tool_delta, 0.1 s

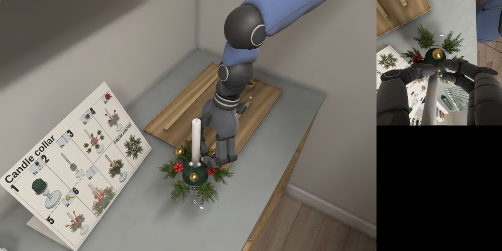R 48 674 519, -21 97 -13, 53 0 -85, 15, tips 0 -20 159, 15 18 160, -15 18 160. Base. Camera 898, 0 73 68, 100 0 0

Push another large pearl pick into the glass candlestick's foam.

R504495493510506517501t500500500i500500500m500500500 B500500500
